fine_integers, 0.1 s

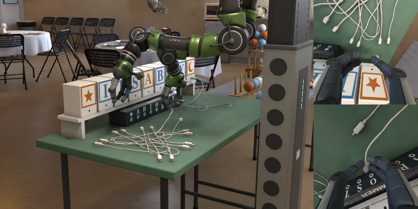R 392 10 861, 15 9 -98, 38 91 14, 5, tips 0 -11 145, 12 10 146, -12 12 147. L 406 372 960, 25 0 -97, 0 100 0, 21, tips 0 20 145, 12 -18 146, -12 -18 146. Base. Camera -579 1659 1328, 52 -82 -24, -85 -53 -1
39186,1022,86088,6011,29437,1813,522,0,-1103,14525,1152,1028,14650,-1151,1228,14750,40636,37186,96048,-57,28861,24,2076,0,1977,14527,1151,-1809,14634,-1152,-1809,14634,0,0,0

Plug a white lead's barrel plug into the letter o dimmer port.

41055,-251,84904,69,30610,2097,0,0,495,13812,1151,-64,14186,-1151,-244,14162,40639,37186,96054,-56,28854,30,2114,0,1988,14511,1151,-1845,14645,-1152,-1845,14645,15,-1,0
